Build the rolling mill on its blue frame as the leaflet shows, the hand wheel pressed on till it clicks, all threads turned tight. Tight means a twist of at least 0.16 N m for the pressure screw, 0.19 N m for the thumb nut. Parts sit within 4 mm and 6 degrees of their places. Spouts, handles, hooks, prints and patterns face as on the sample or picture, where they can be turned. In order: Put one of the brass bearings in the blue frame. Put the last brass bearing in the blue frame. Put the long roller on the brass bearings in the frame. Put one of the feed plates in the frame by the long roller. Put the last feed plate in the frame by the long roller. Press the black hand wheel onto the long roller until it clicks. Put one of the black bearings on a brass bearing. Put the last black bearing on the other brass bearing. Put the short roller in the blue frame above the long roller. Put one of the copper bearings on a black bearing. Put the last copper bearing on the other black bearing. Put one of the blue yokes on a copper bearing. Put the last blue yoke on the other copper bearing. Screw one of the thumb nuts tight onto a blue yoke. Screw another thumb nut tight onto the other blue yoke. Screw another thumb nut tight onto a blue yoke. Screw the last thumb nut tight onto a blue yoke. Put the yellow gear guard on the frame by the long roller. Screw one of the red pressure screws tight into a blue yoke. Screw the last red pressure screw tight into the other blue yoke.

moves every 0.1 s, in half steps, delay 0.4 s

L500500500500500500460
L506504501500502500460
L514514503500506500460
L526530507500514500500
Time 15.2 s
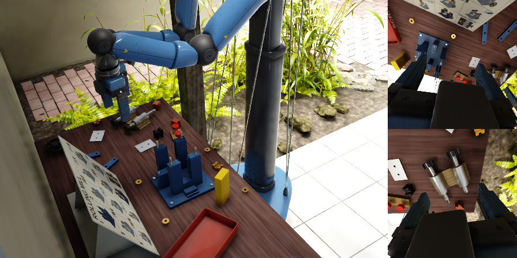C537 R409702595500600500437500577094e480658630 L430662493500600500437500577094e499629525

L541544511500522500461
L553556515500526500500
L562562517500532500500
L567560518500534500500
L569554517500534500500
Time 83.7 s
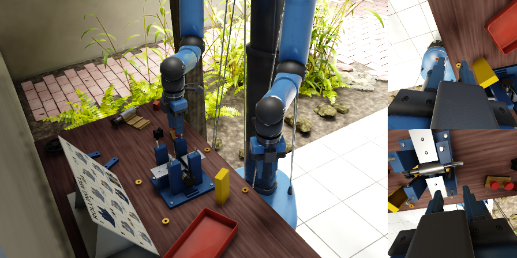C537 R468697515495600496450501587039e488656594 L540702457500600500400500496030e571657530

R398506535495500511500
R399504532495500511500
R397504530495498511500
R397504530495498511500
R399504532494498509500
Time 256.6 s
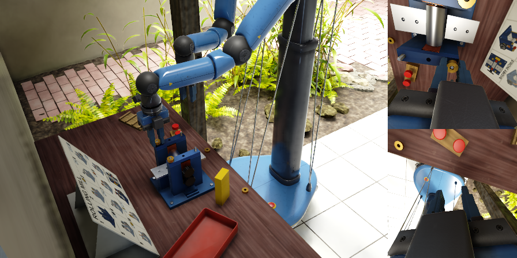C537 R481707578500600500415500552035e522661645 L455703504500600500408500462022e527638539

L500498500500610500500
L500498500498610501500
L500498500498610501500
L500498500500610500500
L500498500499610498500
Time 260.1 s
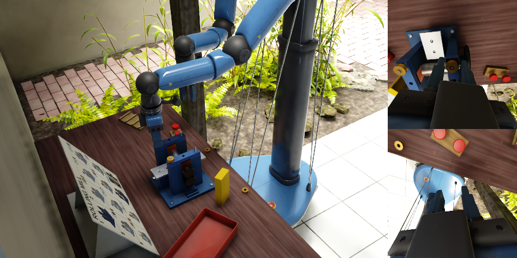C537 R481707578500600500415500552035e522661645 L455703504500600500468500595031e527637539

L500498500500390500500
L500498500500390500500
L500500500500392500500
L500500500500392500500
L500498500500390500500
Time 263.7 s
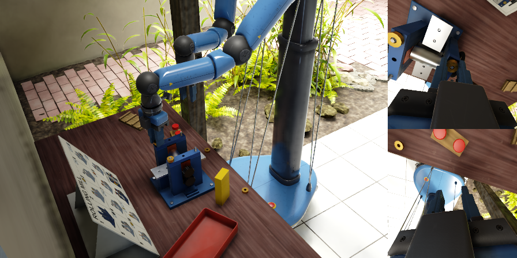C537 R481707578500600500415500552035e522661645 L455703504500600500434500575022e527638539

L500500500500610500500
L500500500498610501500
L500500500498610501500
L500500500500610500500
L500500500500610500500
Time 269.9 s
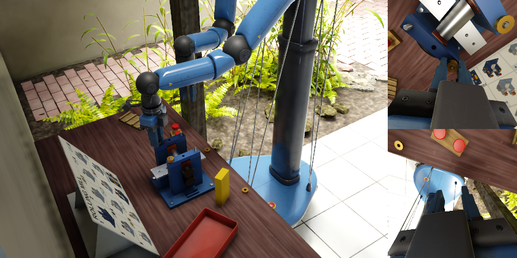C537 R481707578500600500415500552035e522661645 L455703504500600500448499415022e527637539

L500502500500610500500
L500502500500610500500
L500502500500610500500
L500502500499610498500
L500502500499608498500
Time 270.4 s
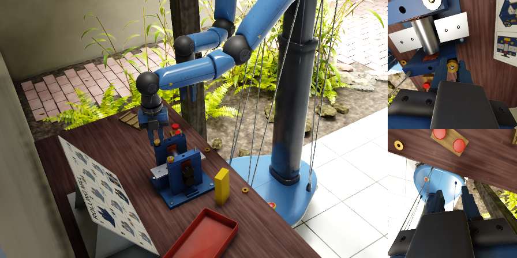C537 R481706578500600500415500552035e522661645 L455703504499600499400499502022e527638539

L500502500500610500500
L500502500500610500500
L500502500500610500500
L500502500500610500500
L500502500500610500500
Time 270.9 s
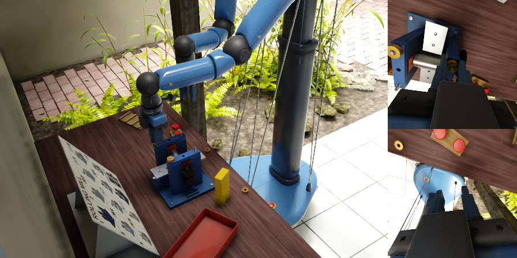C537 R481706578500600500415500552035e522661645 L455703504499600500451500587022e527637539

L500502500500610500500
L500502500498608501500
L500502500498610501500
L500502500500610500500
L500502500500610500500
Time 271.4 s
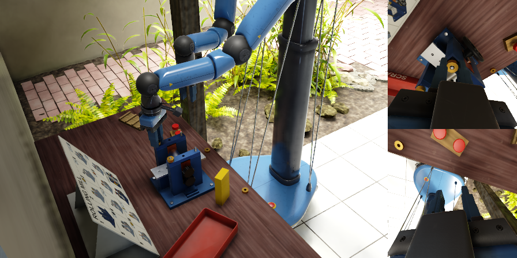C537 R481706578500600500415500552035e522661645 L455703504500600500551500586022e527637538

L500502500500610500500
L500502500500604500510
L500502500500572500509
L500502500500536500500
L500502500498508501500
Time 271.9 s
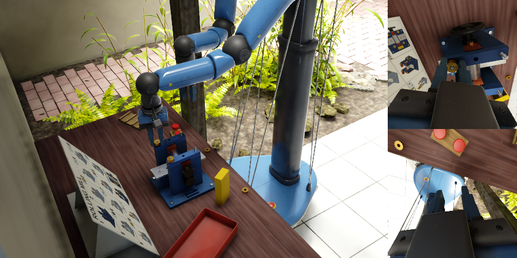C537 R481706578500600500415500552035e522661645 L455703504500600500600500499022e527637538

L500498500498486501500
L501498502500446500500
L501498502500410500500
L500500500500394500500
L500500500500390500500
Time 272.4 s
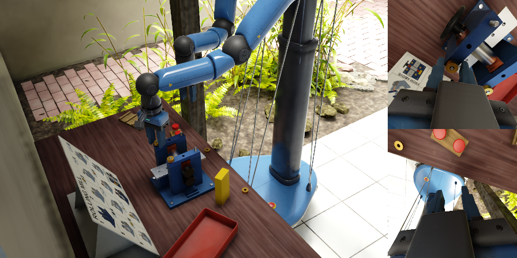C537 R481707578500600500415500552035e522661645 L455704504500600500585500447031e527637539

L500500500500390500500
L500500500500390500500
L500500500501390502500
L500498500501390502500
L503498501502390499500
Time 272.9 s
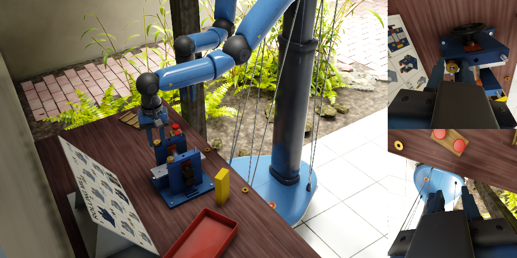C537 R481707578500600500415500552035e522661645 L455703504500600500597500523031e527637539

L501500502502392499500
L500500500500390500500
L500500500500390500500
L500500500500390500500
L500498500500390500500
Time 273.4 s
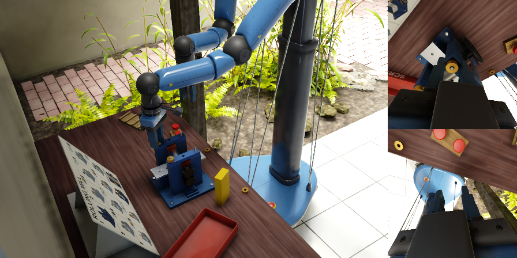C537 R481707578500600500415500552035e522661645 L455703504500600500529500596031e527637539

L500498500500390500500
L500500500500392500500
L500500500500390500500
L500498500498390501500
L500498500498392501500
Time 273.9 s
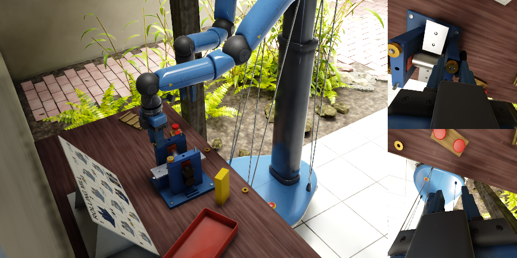C537 R481707578500600500415500552035e522661645 L455703504500600500432500573031e527637539

L501500502501392502500
L501500502501390502500
L502500499500390500500
L502500499500390500500
L500500500500390500500
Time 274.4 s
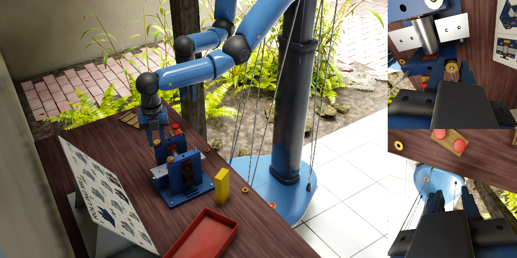C537 R481707578500600500415500552035e522661645 L455703504500600499402500479031e527637539

L501498502500390500500
L500498500500398500494
L500500500500434500500
L500500500500472500500
hold
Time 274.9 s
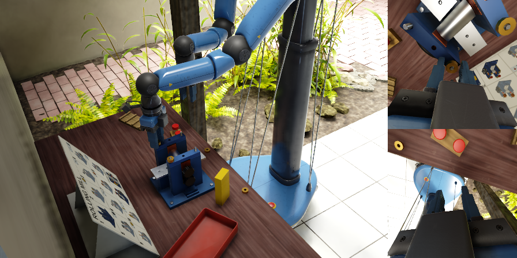C537 R481707578500600500415500552035e522661645 L455704504500600500469500405031e527637539

hold
L500498500500500500494
hold
hold
L500498500498500501494
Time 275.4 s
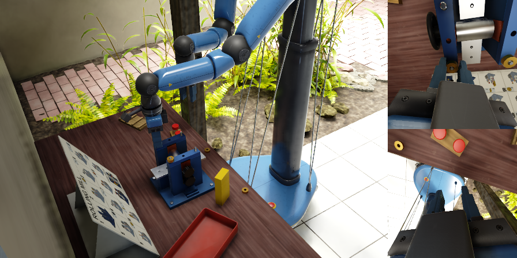C537 R481707578500600500415500552035e522661645 L455704504501600500521500402025e526637539

hold
hold
L500498500500502500500
hold
L500498500500524500500
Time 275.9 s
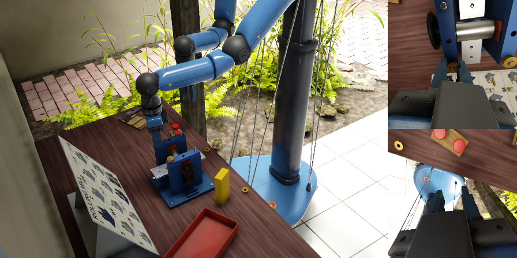C537 R481707578500600500415500552035e522661645 L455704504500600499521499402022e527637539

L500498500500568500500
L500498500500600500500
L500498500500610500500
L500498500500610500500
L500498500500610500500
L500498500500610500500
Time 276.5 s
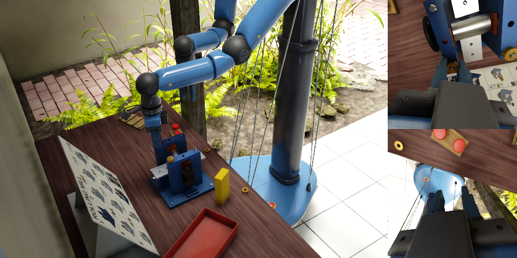C537 R481707578500600500415500552035e522661645 L455704504500600499497499400022e527637539

L500498500500610500500
L500498500500610500500
L500498500500610500500
L500498500499610498500
L500498500499610498500
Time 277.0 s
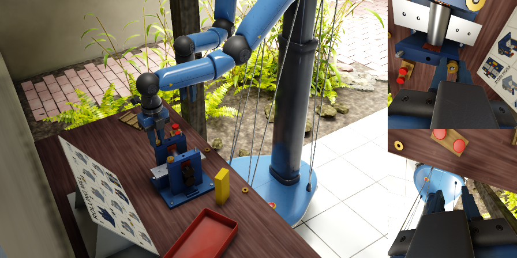C537 R481707578500600500415500552035e522661645 L455704504500600499412499452022e527638539

L501498502500610500500
L501498502500610500500
L501498502500610500500
L501498502500610500500
L501498502500608500500
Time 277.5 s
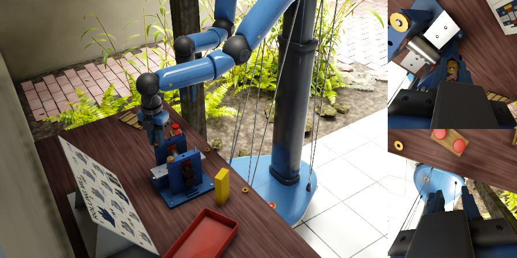C537 R481707578500600500415500552035e522661645 L455704504500600500415500552022e527637539

L501498502500610500500
L500498500500610500500
L500498500500610500500
L500498500498610501500
L500498500498610501500
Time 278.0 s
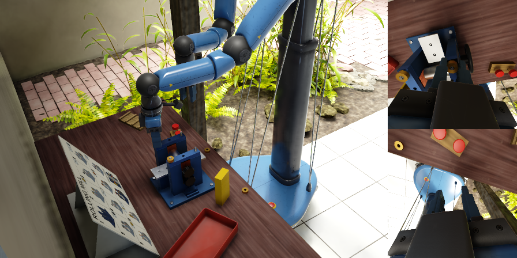C537 R481707578500600500415500552035e522661645 L455704504499600500501500600022e527638539

L500498500500610500500
L500498500500610500500
L500498500498610501500
L500498500498610501500
L500498500500590500510
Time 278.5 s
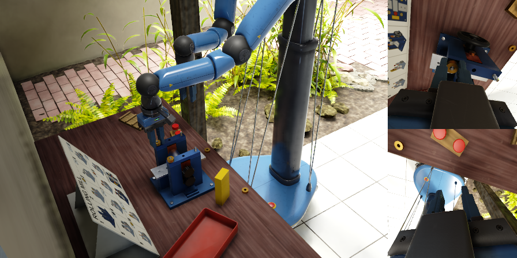C537 R481707578500600500415500552035e522661645 L455704504500600501587500549022e527637539

L500498500500554500509
hold
L500498500498500501500
L500500500500470500500
L501500502500430500500
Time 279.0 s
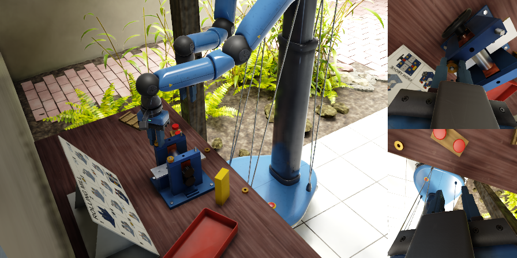C537 R481707578500600500415500552035e522661645 L455704504500600501589500455022e527637539

L502500499500406500500
L502500499500400500500
L500500500500400500500
L501500502500400500500
L501500502500400500500
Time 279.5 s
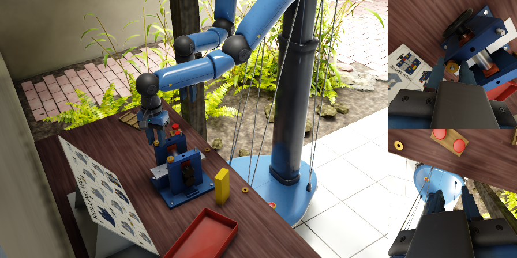C537 R481707578500600500415500552035e522661645 L455703504500600500595500470031e527637539

L500500500500400500500
L500500500500400500500
L500498500500398500500
L500498500501398502500
L500498500501400502500
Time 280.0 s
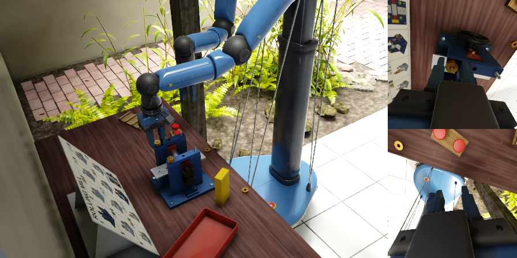C537 R481707578500600500415500552035e522661645 L455704504500600500580500560031e527637539

L501500502500400500500
L501500502500400500500
L500500500500400500500
L500500500500398500500
L500498500500420500494
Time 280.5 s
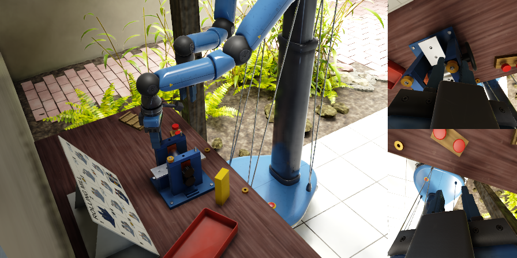C537 R481707578500600500415500552035e522661645 L455704504499600500496500600031e527638539

L503500501500458500500
L500500500501486502500
L500500500
hold
L500498500500500500494
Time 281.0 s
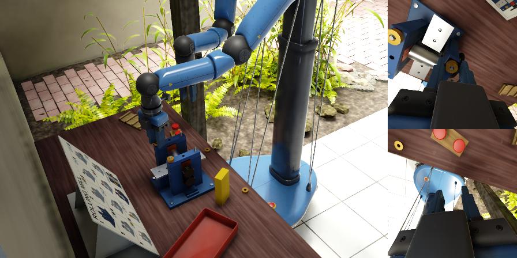C537 R481707578500600500415500552035e522661645 L455704504500600499420500560031e527637539

hold
L501498502500500500494
hold
hold
L501500502500548500500
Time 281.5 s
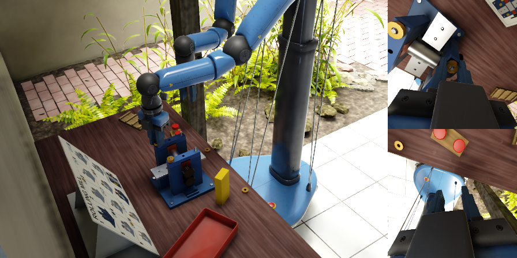C537 R481707578500600500415500552035e522661645 L455704504499600500416499554022e527638539

L501500502499594498500
L501500502499608498500
L501500502500608500500
L501500502500610500500
L501500502499610498500
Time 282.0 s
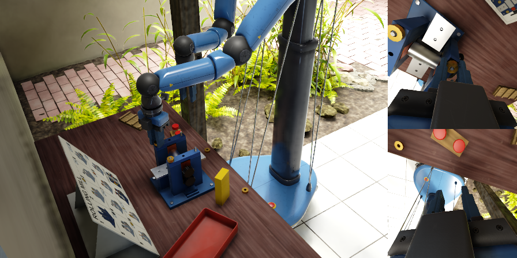C537 R481707578500600500415500552035e522661645 L455704504499600500425499566022e527638539

L500500500499610498500
L500500500500610500500
L500500500500612500500
L500500500500614500500
L500500500500612500500
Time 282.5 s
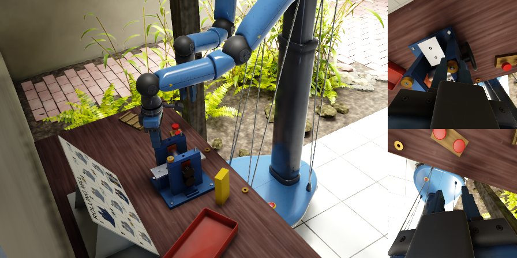C537 R481707578500600500415500552035e522661645 L455704504500600500518500598022e527637539

L500498500500604500500
L500498500500566500500
hold
hold
hold
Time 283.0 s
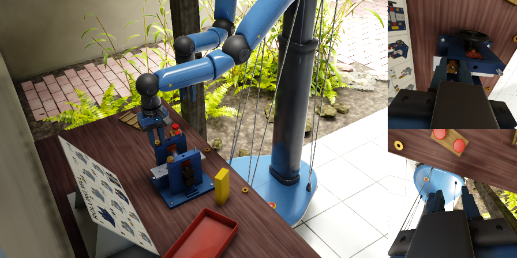C537 R481707578500600500415500552035e522661645 L455704504500600500594500535022e526637539

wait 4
L500496500498502501510
L500496500498502501509
hold
hold
hold
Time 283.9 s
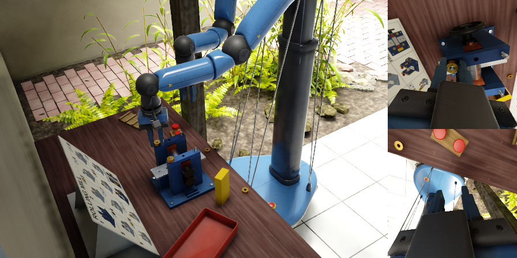C537 R481707578500600500415500552035e522661645 L455704504500600500600500507023e526637538

hold
hold
hold
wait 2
L503502501
hold
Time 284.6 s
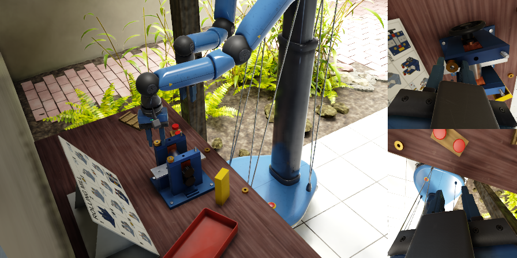C537 R481707578500600500415500552035e522661645 L455703504500600500600500506032e527637539

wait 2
L500486500
L499472503500498500508
L502460511500496500500
L507454522502492499500
L511454541500482500500
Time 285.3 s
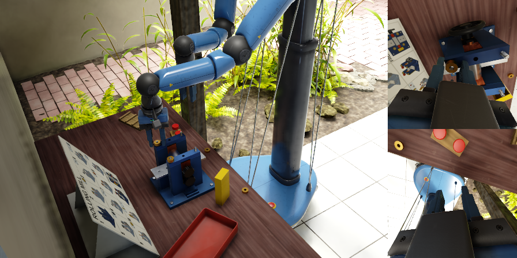C537 R481707578500600500415500552035e522661645 L455704504500600500600500506032e527638539

L517460561500474500500
L530480567500468500500
L541504562500464500500
L549530552502464499500
L555548543502464499500
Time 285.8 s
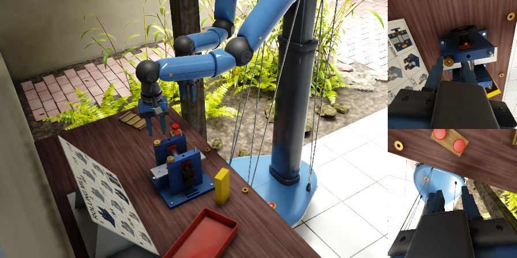C537 R481707578500600500415500552035e522661645 L456693509500600500599500514040e529641542

L562564538502464499500
L564572534500464500500
L567576532500464500500
L567576532500464500500
L566576533500464500500
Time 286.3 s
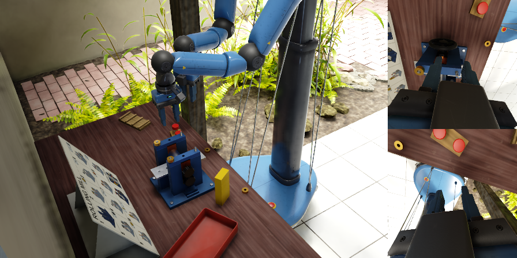C537 R481707578500600500415500552035e522661645 L468696524500600500589500545040e542651551

L566576533500464500500
L558572529500468500500
L547564524500474500500
L532548515500482500500
L517532508500492500500
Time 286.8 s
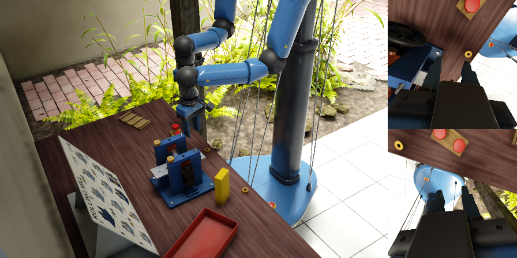C537 R481707578500600500415500552035e522661645 L486717533500600500569500573040e562660559

L507516503
L501504502500498500500
hold
hold
L500510500
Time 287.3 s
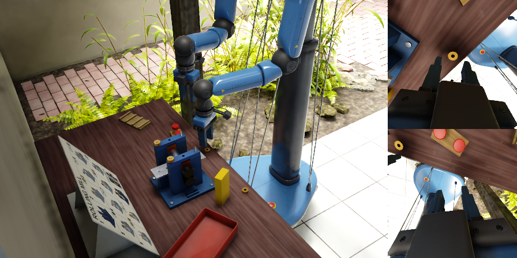C537 R481706578500600500415500552035e522661645 L497733539500600499552501586040e573662563

L499522498500502500500
L499534498502502499500
L500540500
L500536500
L500524500
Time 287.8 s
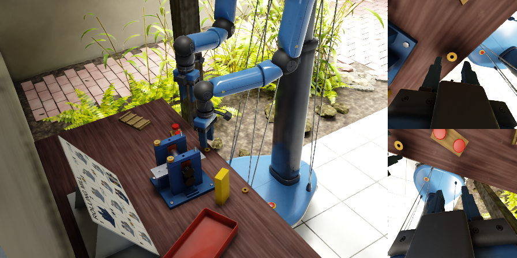C537 R481707578500600500415500552035e522661645 L497734539500600499551501586040e573662563

L500512500
hold
hold
L500500500500500500494
hold
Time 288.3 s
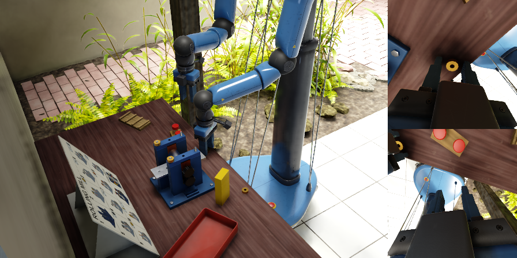C537 R481707578500600500415500552035e522661645 L497743538500600500552500586040e570662562

hold
L500498500500500500494
hold
L503500501500500500494
hold
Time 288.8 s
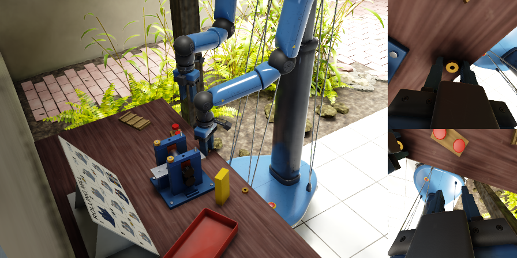C537 R481707578500600500415500552035e522661645 L497744538500600500552500586034e570662562

L500500500500500500494
hold
L500500500500500500494
hold
hold
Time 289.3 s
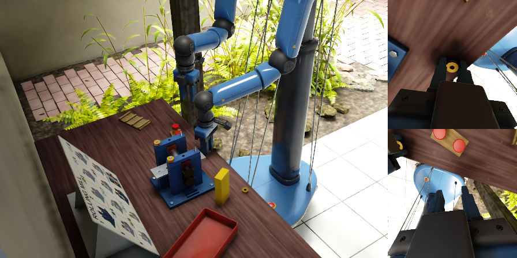C537 R481707578500600500415500552035e522661645 L497744538500600500552500586023e570662562

L500488500
L499472498500498500500
L492452491500490500500
L483438482500480500500
L476428475500472500500
L474422472500468500500
L473422470500466500500
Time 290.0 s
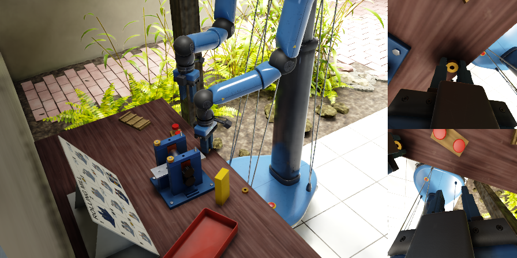C537 R481707578500600500415500552035e522661645 L497741538500600500551500586023e571662562

L470426470500464500500
L473426470502464499500
L473426470500464500500
L473430470500466500500
L473436470500466500500
